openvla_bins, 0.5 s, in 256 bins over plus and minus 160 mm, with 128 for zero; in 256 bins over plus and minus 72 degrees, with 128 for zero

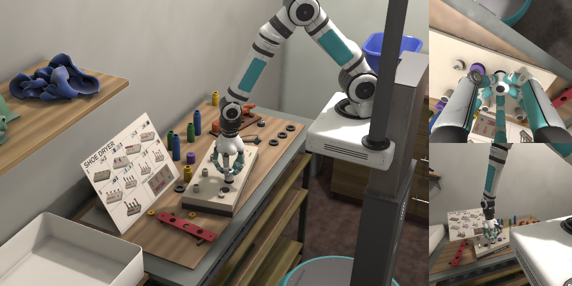R 54 95 2212, 0 85 53, -78 34 -53, 28, tips 0 -22 147, 21 -7 147, 13 18 147, -13 18 147, -21 -7 147. Base. Camera 1370, 0 -85 -53

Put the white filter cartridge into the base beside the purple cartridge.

128 134 132 128 128 128 22 128 128 128 128 128 128 128 128 128 128 128 128 128 128 128 128 128 128
